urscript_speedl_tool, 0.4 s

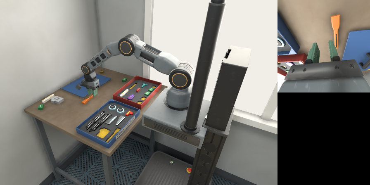R -302 715 1078, 1 100 -1, -90 1 44, 30. Base. Camera 1606, 1 55 84, 100 -1 0

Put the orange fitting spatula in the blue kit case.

speedl(in_tool([-0.007, 0.086, 0.034, 0.00, -0.01, -0.02]), a=5)
rq_move(174)
set_base([0.000, 0.000, 0.000])
